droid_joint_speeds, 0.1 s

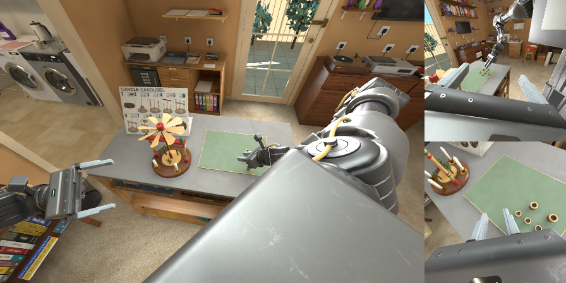R joints 48 85 -124 132 39 -37 -117, 342 -432 143, 70 5 -71, 6 -100 -1, 33. L joints 60 43 -70 106 -34 45 -142, 427 54 369, -37 -93 -7, -88 37 -29, 110. Torso joints 925. Base. Head -39 50. Camera 110 -49 757, 50 -41 -76, -64 -77 0

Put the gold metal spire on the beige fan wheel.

[-0.80, -0.25, 0.05, -0.30, 0.99, 0.10, -0.11, 0.70, 0.00, 0.00, 0.01, 0.02, 0.00, -0.01, 0.02, 0.00, -0.006, 0.000, 0.000, 0.00, 0.00, 0.00]
